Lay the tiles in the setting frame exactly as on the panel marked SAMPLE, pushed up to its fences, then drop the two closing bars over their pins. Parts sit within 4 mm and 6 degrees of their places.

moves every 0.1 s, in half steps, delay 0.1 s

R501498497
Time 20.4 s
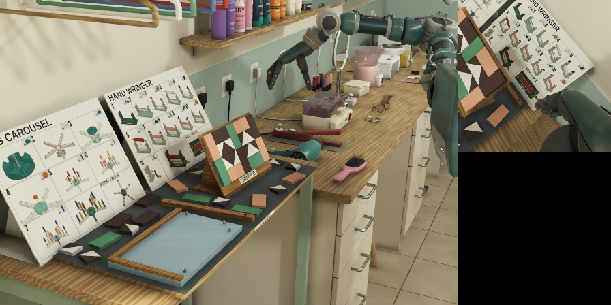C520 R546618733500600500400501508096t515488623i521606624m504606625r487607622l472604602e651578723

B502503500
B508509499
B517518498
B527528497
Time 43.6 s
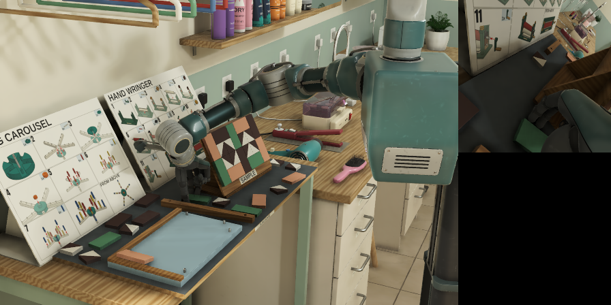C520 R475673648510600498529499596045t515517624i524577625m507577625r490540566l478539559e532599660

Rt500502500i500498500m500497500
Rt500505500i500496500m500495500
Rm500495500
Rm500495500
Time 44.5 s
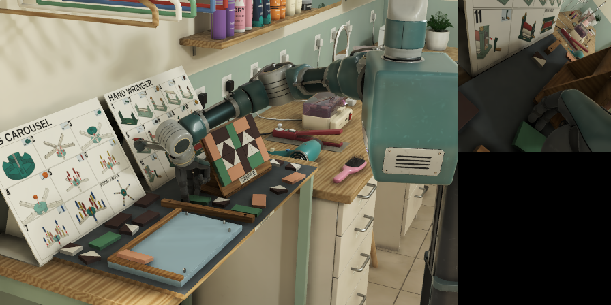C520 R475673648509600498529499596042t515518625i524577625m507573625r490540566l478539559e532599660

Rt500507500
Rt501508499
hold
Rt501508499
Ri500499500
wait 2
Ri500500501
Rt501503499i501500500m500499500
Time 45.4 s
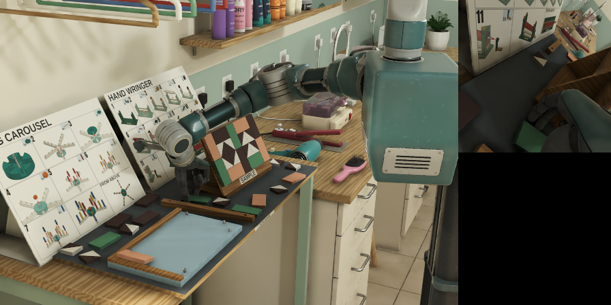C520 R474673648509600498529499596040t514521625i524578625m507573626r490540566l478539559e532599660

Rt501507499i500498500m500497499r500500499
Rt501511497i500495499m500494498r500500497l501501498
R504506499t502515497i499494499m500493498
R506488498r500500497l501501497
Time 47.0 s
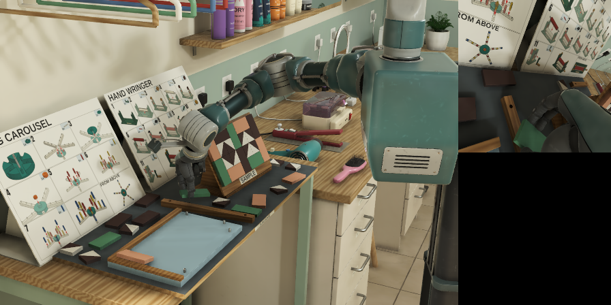C520 R474661629509599504467499594032t515526624i523574625m506572626r490541557l478542551e533593662

R502498452500460500500
R502500454500460500500t499510498r500502499e498492501
R502500454498460501500e498490501
R501498455498460501500
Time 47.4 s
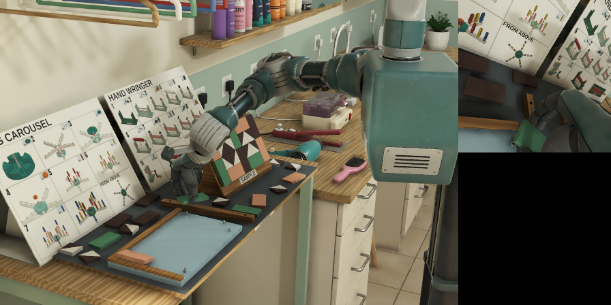C520 R474661620508599507441499581032t515526624i523573625m506572626r490542556l478542551e532593662

R502498454500460500500
R501498455501458502500
R502498452501458502500
R502498454500460500500
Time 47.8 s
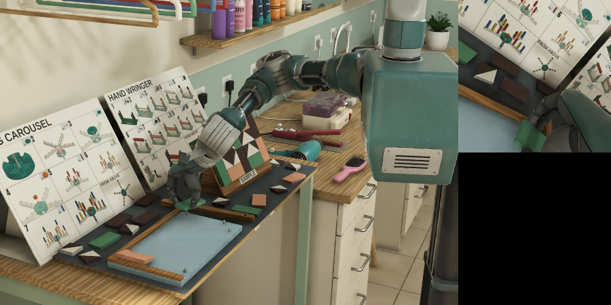C520 R474661611505599509420499561032t514526624i523573625m506572626r490543556l478542551e531592661

R502498454500460500500
R502500454500460500500e498492501
R502500454500460500500e496488499
R501498455498460501500
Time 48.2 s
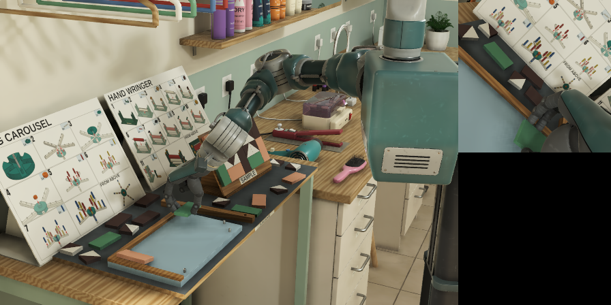C520 R474661602503599510407499536032t514526624i523573625m506572626r490543556l478542551e531591661

R501498455498460501500
R501498455500460500500
R502500454500460500500
R502498454500460500500
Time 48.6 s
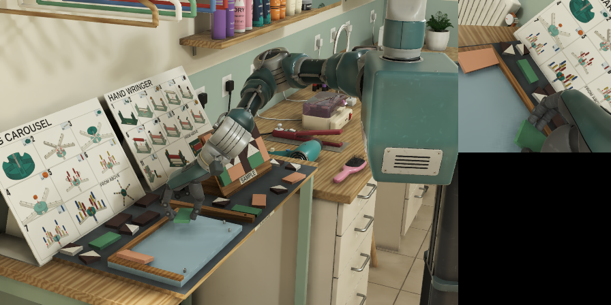C520 R473661593500599510400499508032t514526624i523573625m506572626r490543556l478542551e530590661

R502498454500460500500
R502498454501460502500e492488496
R501500455498460501500
R501498455498460501500
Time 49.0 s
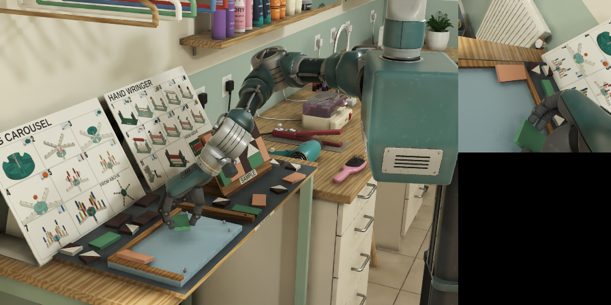C520 R473661584497599510402499479032t514526624i523573625m506572626r490543556l478542551e528589659

R501500457500460500500
R502498454500460500500
R501498455500460500500
R501498455500460500500e482482485
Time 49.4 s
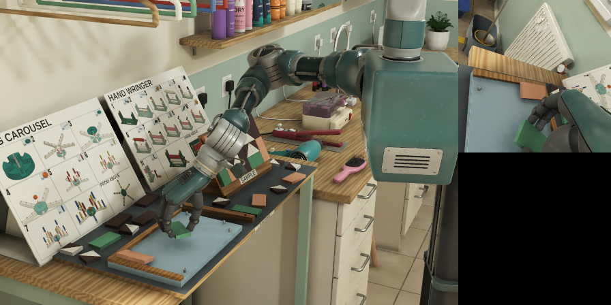C520 R473661575495600508412499452032t514526624i523573625m506572626r490543556l478542551e525587657

R503500456500460500500e479476482
R501498457498460501500
R501500457498460501500
R501498455500460500500
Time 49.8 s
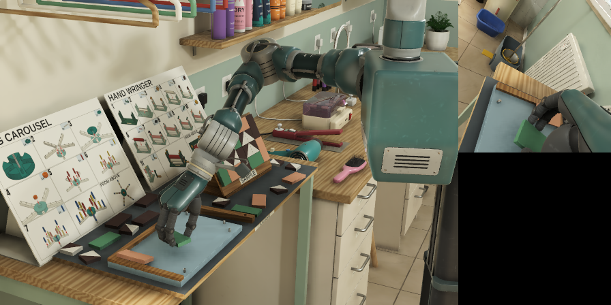C520 R473661566492600506429499429032t514526624i523573625m506572626r490543556l478542551e521583654

R502500454501460502500
R502508459501464502500
R501516468500470500500
R501514480499482498500
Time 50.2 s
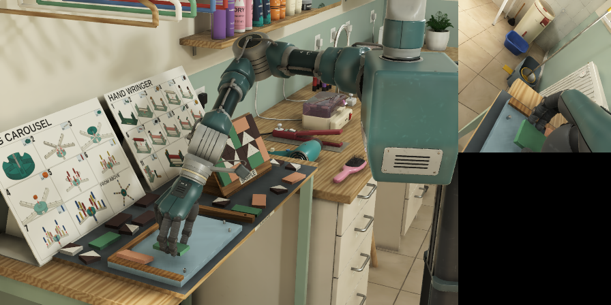C520 R473662558491599504451499413032t514526624i523573625m506572626r490543556l478542551e516579648

hold
hold
hold
hold
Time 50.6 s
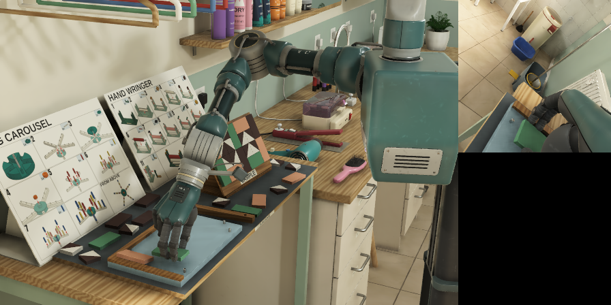C520 R472663557491600503455499410032t514526624i523573625m506572626r490543556l478542551e514577645

R501514497501502502500
R502528499501504502500
R502532499
R502522499t499510498m501491497
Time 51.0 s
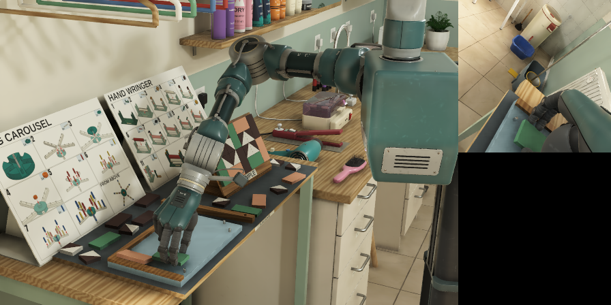C520 R472667557491600503454499411032t514526624i523573625m506572626r490543556l478542551e514580645

R497510499
R496502499t499507499m500493498
Rt500503500i500499500m499498500
R502500499t501500500i500501500m499501500
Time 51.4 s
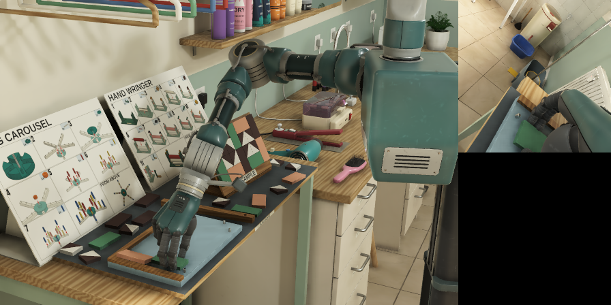C520 R472669557491599503454498411032t514525624i523573625m507572625r490543556l478542551e514582645

Rt500499499i500502500m499502500
R502502499498500501500t500499500i500503500m500502500
R499498503485500501500t500498500i500503500m500502500
R496494508473498501500t500498500m500502500
R493494511465498502500t500498500i500499500
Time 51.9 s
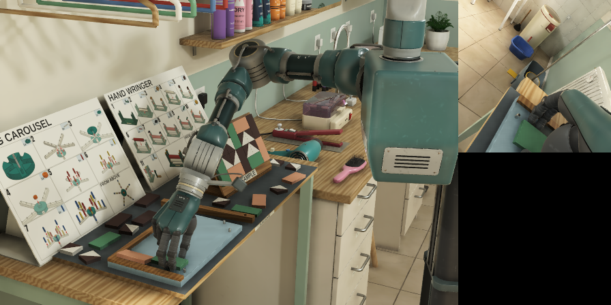C520 R472669557490600500454495411037t514523624i523576625m506574626r490543556l478542551e515583646

R491494510467498502500i500498500
R488494496477500502500t500496500r500499502l500499501
R486496480
R488500468r500497503l500500503
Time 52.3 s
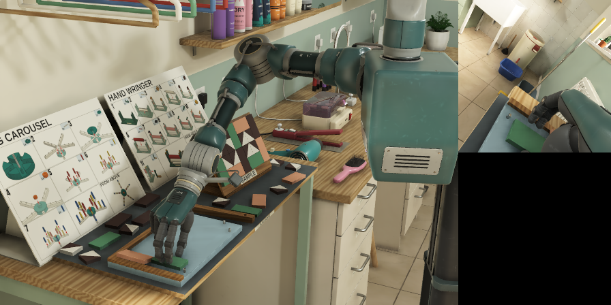C520 R469668558489597479455476414039t515521624i523575625m506576626r490543556l478542551e517581649

R489500470r500498503l500500503
R491500476
R496500484r500500502
R499500492l501500501
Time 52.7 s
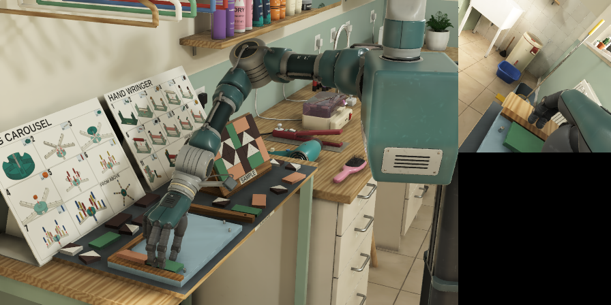C520 R466668553489597478455475414042t514518624i523574625m506576626r490540560l478541555e514583646

R501500496t501501500
Rr500501501l501499501
hold
R503500497502500499500t500498500i500503500m500503499r500500501l500499501
R498502501509498495500m500503500r500500502l500500502
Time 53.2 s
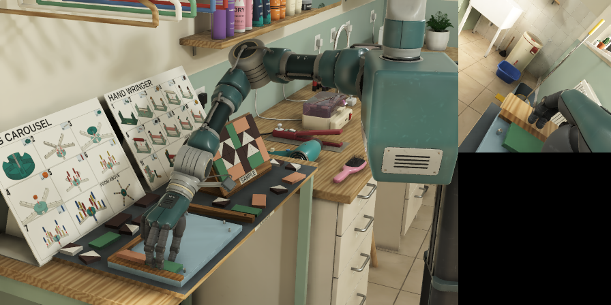C520 R466667552489597478455475414042t515518624i523574625m506576626r490541561l479540556e514582645

R488502509516496492500t500497500i500503500m500502500l500499502e446368398
R463498522515498494500r500500502l500499502e453368389
R447496530t500497501r500500502l500500501e475430426
R445498535t500499500r500500502l501500501e488486468
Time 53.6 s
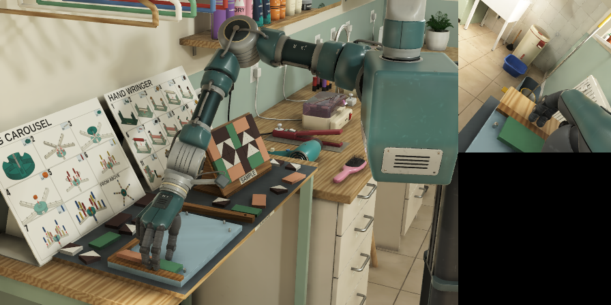C520 R462668554493599485456483412047t515516624i523578625m506579625r490541563l478539558e506564630

R447502534502500499500l501500501e493508488
R458504526t500501500e495512493
R476504515e498514501
R495504510
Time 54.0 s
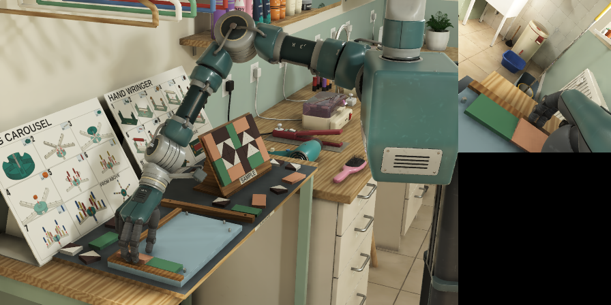C520 R451668562493599486456485412048t515515624i523578625m506578625r490541565l479539559e505563626

R507502512
R509502514
Rt499498500
hold
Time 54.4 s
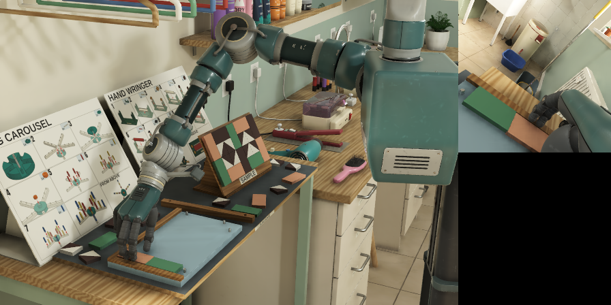C520 R451668564493599486456485412046t515517624i523578625m506578625r490541565l479539559e505564628

Rt499497500
hold
R498500490494500502500t499497500
R494498477486500507500t499497500
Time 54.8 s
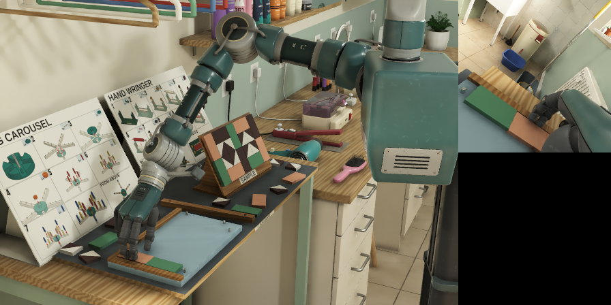C520 R451668564493599486456485412046t515517624i523578625m506578625r490541565l479539559e506564629

R490496472484500508500t499498500
R492498477489500506500
R494500485t500501500
R499502492
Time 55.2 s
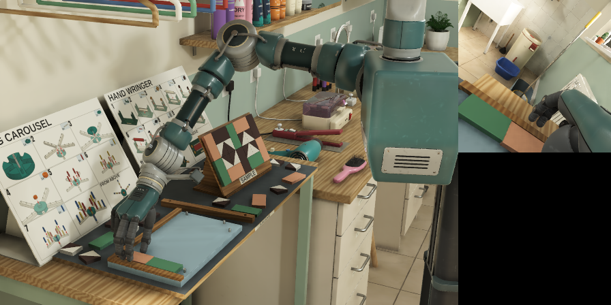C520 R449667560490597478457476413050t514513624i523578625m506578625r490541565l479539559e506569632

Rt501502500
Rt501503500
hold
R504500499t501503500
R506494504t501503500
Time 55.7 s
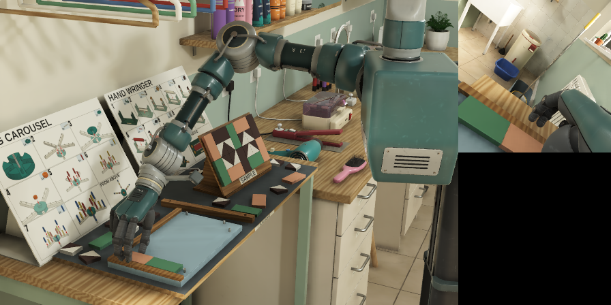C520 R448667560489597478457476413049t514514624i523578625m506578625r490541565l479539559e506570631

R503482514500500500500
R497464527502500499500
R488462549506498498500t500494500i500506500m500506500e509462507
R476476575509496497500t500488500i500512500m500511500e511476513
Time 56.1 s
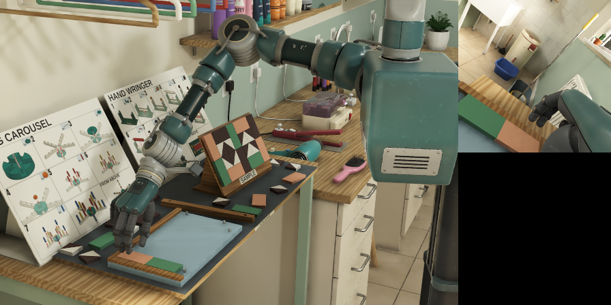C520 R448663564490597479457476413047t515516624i523578625m506579625r490541565l479539559e507566633

R467494597512496493500t500483500i500516500m500516500e508500516
R464500605512496493500t500486500i500513500m500513500e509510518
R464500607512494493500e507522519
R466498604513494495500e504530518
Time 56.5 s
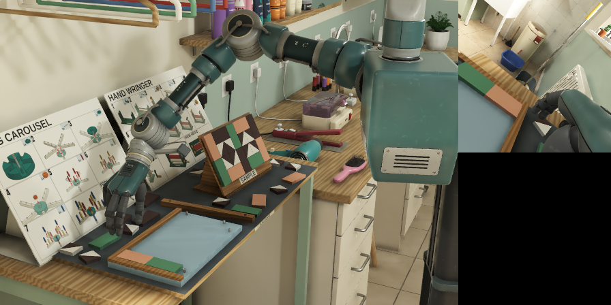C520 R441661584494599486459485410080t515499624i524595625m506595626r490541565l479539559e510564637

R465498602515494495500e506540517
R467498602515496495500e502546512
R471504589513496495500e499552504
R479514565509498497500e495554498
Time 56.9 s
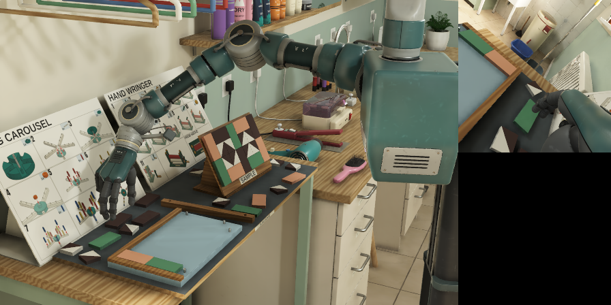C520 R434661606498600496462495408084t515497624i523596625m506596625r490541565l479539559e511570640

R488518538506498498500
R497510514
hold
hold
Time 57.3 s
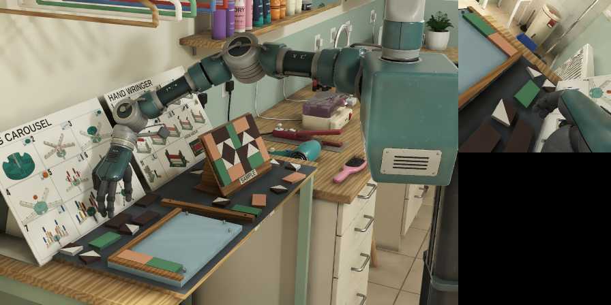C520 R432664614500600499463499407084t515497624i523596625m506596625r490541565l479539559e510578640

hold
hold
R502520499
R503538501498502501500e501550497
R504544499e503554497
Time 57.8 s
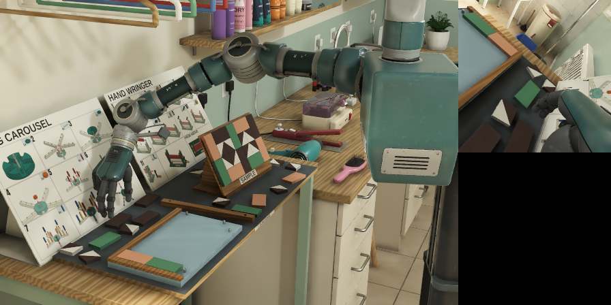C520 R432665614499600499463499407084t515497624i523596625m506596625r490541565l479539559e510579640

R504532501e501542496
R503522497e498528490
R503514497e497526492
R502506495
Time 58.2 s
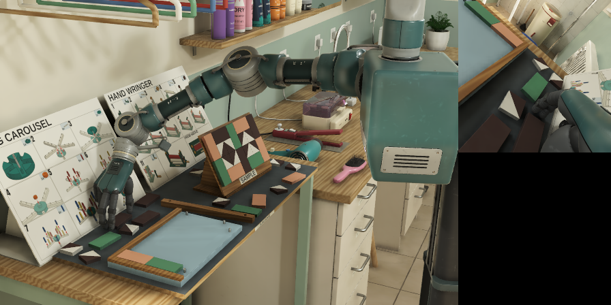C520 R432673614500600498462498407084t515497624i523596625m506596625r490541565l479539559e511587640

hold
R504506499
Rt500502500
hold
Rt500505500i500496500m500497500
Rt500508500i500494500m500495500
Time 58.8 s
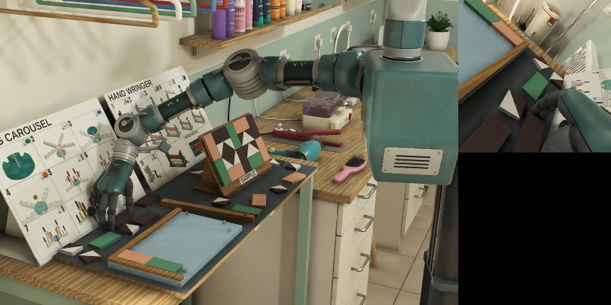C520 R432673614499600498462498407085t515496624i523596625m506596625r490541565l479539559e511588639

Ri500494500
Ri500494500m500495500
Rt499508500i500494500m500495500
Ri500494500m500495500
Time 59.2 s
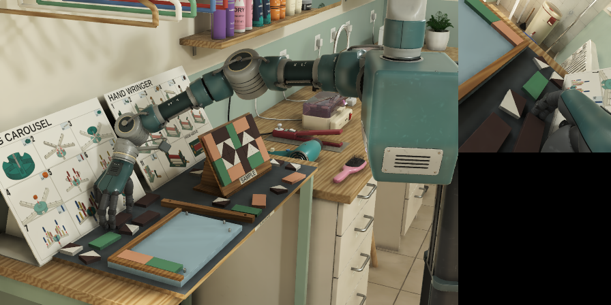C520 R432673615500600498462498408077t516499624i523589625m506594625r490541565l479539559e511588639

Rt499508500i500494500m500495500
Ri500499500m500495500
Rt500503500m500495500
Rm500495500
Rm500495500
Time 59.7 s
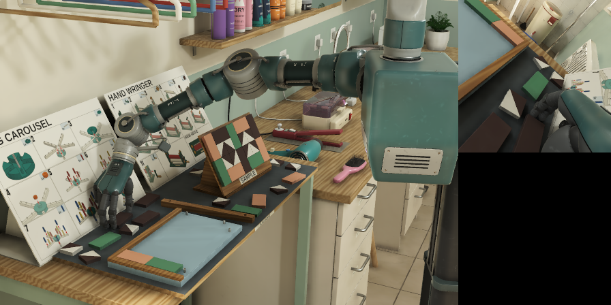C520 R432673615500600499462499407072t515500624i524586625m506590625r490541565l479539559e511588639

Rm500495500
Rm500495500
Rm500495500
hold
Rm500495500
hold
Rt499504500i500499500m500500501
Rt500510501i500496500m500498500
Rt500515501i500494500m500495500r500500497l500500497
R505502496t500518500i500493500m500494499
R505490496l501500497
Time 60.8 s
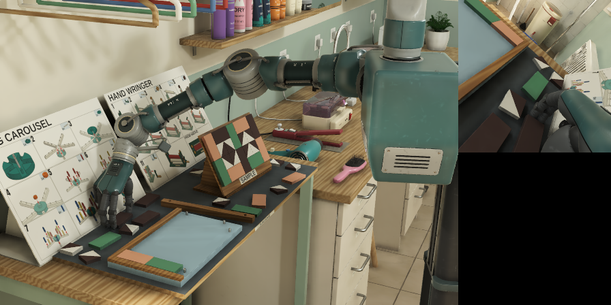C520 R432673615499600498462498407070t515500624i524584625m506586625r490541565l479539559e511588639

R504472494m500494499r500500497l501501498
R513446483i499493500l501501498
R524434468500502500500i499492500m500492500r500500497l500500498
R541448443500504500500r500500497l500500498e526448535
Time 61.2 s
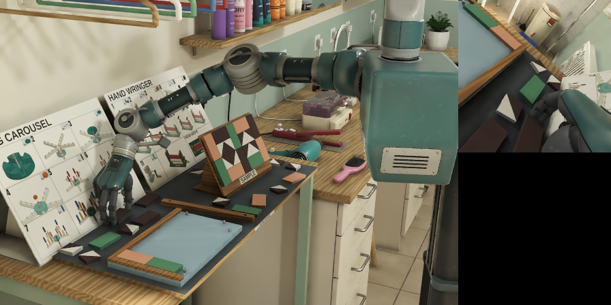C520 R433668613500600498462498407068t515502624i524585625m506586625r490541561l479540555e512583642

R555472423500504500500
R561490410500504500500t501515501r500501497l500501498
R561496410502506499500e507472506
R559500410502506499500
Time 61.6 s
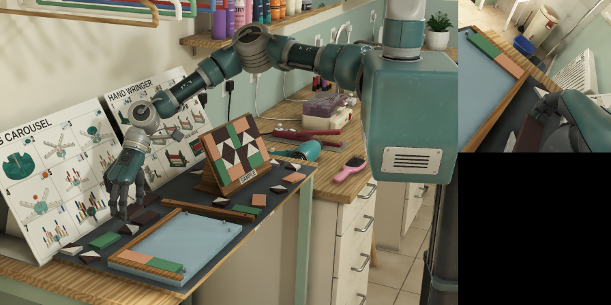C520 R442661600499600498460498409068t515502624i524585625m507585626r491541558l479540553e516572648

R557500417500506500500r499501499l500501499
R546508434
R532516454
R516514475
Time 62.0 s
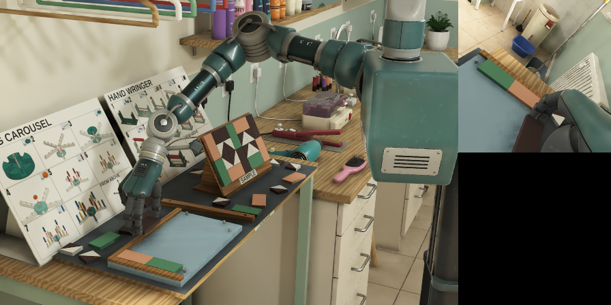C520 R453662583499600499456499410068t515502625i524584625m507585626r490542557l478541551e515566646

hold
R503498497500502500500
hold
hold
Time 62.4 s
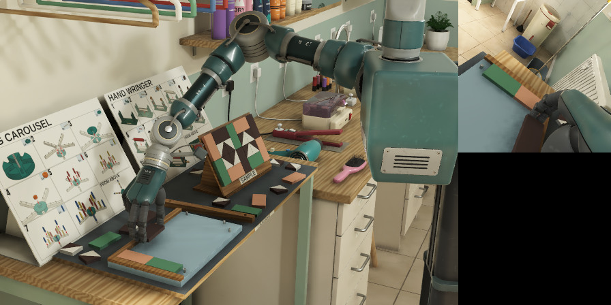C520 R455664580500600499456499410068t515502625i524584625m507585626r490542556l478542551e514565644

hold
hold
R498510494500502500500
R497522492500506500500
R497526492t502516500r500501499
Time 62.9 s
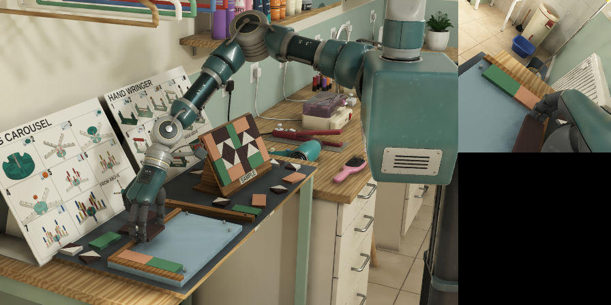C520 R454664580500600499455499411068t515502625i524584625m507585626r490542556l478542551e514566644

R501522496
R501514497
R502506499
R500502500
